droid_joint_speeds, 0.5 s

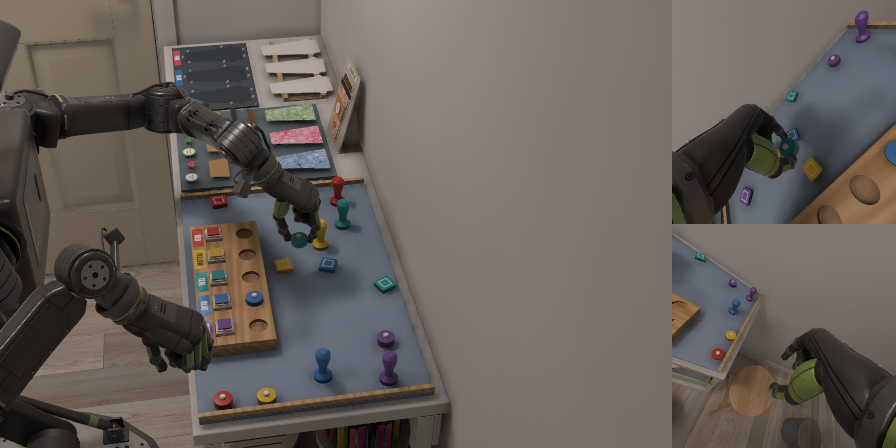R joints 105 99 -70 135 -93 89 -138, 326 -379 1029, 1 0 -100, 99 -13 1, 27, tips 15 18 125, 15 76 126, 7 44 74, -10 40 66, -22 39 60. L joints 74 26 -69 97 48 -80 50, 556 44 895, 2 0 -100, -97 26 -2, 15, tips 15 -25 124, 15 -66 126, 6 -44 64, -10 -41 57, -22 -41 51. Torso joints 334. Base. Camera 368 -1354 2046, 14 77 -62, 98 -17 1

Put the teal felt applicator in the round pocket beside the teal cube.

[0.00, 0.00, 0.00, 0.00, 0.00, 0.00, 0.00, 0.73, 0.000, 0.000, 0.000, 0.000, 0.000, 0.000, 0.000, 0.000, 0.000, 0.000, 0.000, 0.000, 0.000, 0.000, 0.000, -0.10, -0.05, -0.10, 0.58, -0.16, -0.33, 0.50, 0.99, 0.000, 0.000, 0.000, 0.000, 0.000, 0.000, 0.000, -0.002, -0.001, 0.000, -0.006, -0.004, -0.001, -0.002, -0.002, 0.001, 0.000, 0.000, 0.000]
